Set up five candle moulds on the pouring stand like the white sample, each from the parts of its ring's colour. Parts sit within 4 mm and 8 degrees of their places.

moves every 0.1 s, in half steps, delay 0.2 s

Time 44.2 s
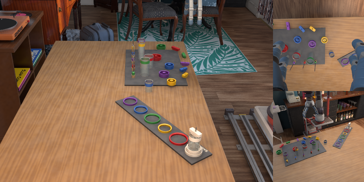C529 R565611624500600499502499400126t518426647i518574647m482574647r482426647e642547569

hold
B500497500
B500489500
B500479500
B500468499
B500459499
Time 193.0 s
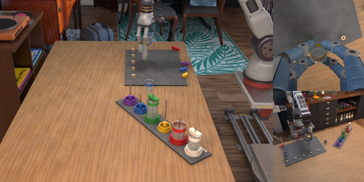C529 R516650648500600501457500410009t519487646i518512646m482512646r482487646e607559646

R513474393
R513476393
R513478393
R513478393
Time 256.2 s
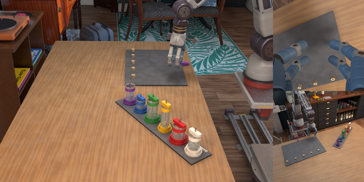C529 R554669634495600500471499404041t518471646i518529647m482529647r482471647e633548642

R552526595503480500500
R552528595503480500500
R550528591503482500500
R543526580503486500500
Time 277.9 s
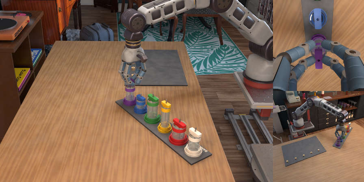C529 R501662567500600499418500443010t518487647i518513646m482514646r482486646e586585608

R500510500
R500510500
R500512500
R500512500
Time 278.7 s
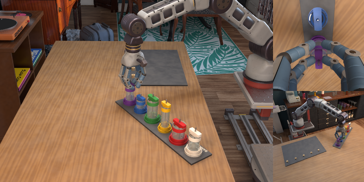C529 R501666567500600499418500443010t518487647i518513646m482514646r482486646e585586608

hold
Rm500494498r500506498
R500500500m500499500r500501500
R500498500t500499500i500501500m500501500r500499500
hold
R500498500t500498500i500502500m500501500r500499500
R500494500t500498500i500502500m500501500r500499500
R500484500t500494500i500506500m500505500r500495500
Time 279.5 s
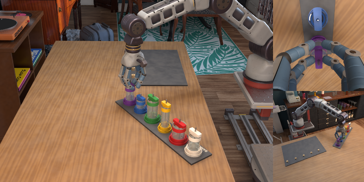C529 R501666567500600499418500443011t518486647i518514646m482515646r482485646e585586608

R503472500t500491500i500508500m500509500r500491500
R509452505t500489500i500511500m500512500r500488500
R518434509t500491500i500510500m500510500r500490500
R526422513m500506500r500494500
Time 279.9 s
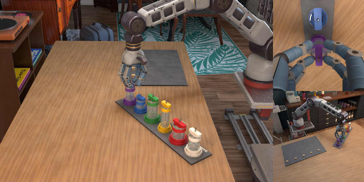C529 R502662567500600499418500443025t518479647i518520646m482521646r482479646e586584608

R530426514m500502500r500498500
R527436514
R521450512
R515468507
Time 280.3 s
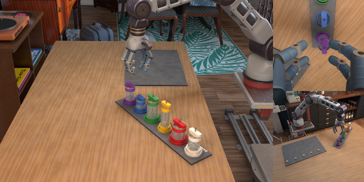C529 R506648569500600499418500443040t518472647i518528647m482529646r482471646e592578611

R510482503
R506492502
hold
hold
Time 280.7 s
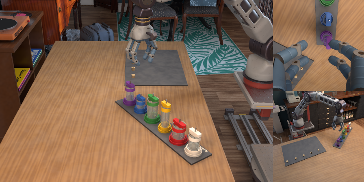C529 R510640571500600499418500443041t518472647i518529647m482529646r482471646e595573613

hold
hold
hold
hold
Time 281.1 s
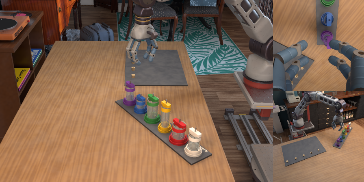C529 R510639571500600499418500443041t518472647i518529647m482529646r482471646e596573613

hold
hold
hold
hold
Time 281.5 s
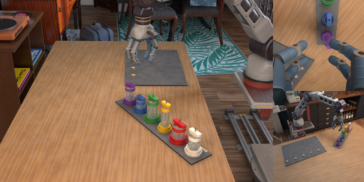C529 R510639571500600499418500443041t518472647i518529647m482529646r482471646e596573613

done
